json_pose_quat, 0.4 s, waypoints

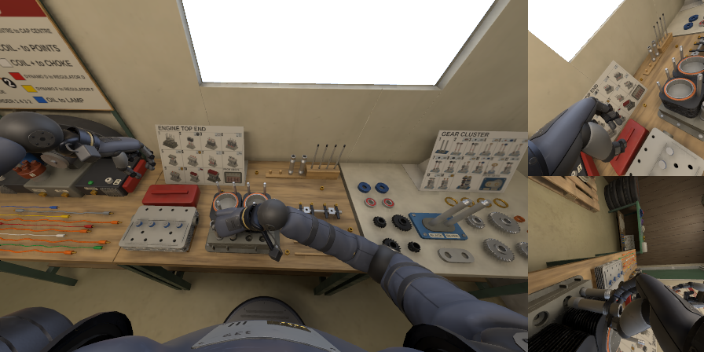R 381 127 203, 55 25 -79, -42 91 0, 18, tips 16 29 124, 24 62 125, 6 61 125, -10 43 56, -22 42 51. L 469 372 353, 0 0 -100, -91 42 0, 24, tips 15 -27 124, 24 -67 125, 6 -67 125, -10 -40 66, -22 -39 59. Base. Head 2 49. Camera 128 3 739, 65 2 -76, 3 -100 0
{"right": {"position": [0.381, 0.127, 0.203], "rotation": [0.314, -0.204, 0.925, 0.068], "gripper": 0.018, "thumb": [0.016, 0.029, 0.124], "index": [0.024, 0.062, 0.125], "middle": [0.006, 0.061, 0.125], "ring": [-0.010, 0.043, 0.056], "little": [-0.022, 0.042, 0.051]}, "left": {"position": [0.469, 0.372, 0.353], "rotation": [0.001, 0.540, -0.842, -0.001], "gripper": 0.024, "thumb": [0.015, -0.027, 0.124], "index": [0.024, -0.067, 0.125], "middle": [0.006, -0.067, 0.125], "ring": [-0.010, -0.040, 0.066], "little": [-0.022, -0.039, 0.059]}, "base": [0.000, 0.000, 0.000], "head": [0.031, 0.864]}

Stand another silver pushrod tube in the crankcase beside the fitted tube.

{"right": {"position": [0.381, 0.127, 0.191], "rotation": [0.311, -0.203, 0.926, 0.072], "gripper": 0.003, "thumb": [0.017, 0.041, 0.121], "index": [0.023, 0.056, 0.124], "middle": [0.006, 0.056, 0.123], "ring": [-0.011, 0.042, 0.056], "little": [-0.021, 0.041, 0.051]}, "left": {"position": [0.470, 0.372, 0.352], "middle": [0.006, -0.066, 0.125], "ring": [-0.010, -0.041, 0.066], "little": [-0.021, -0.039, 0.059]}}
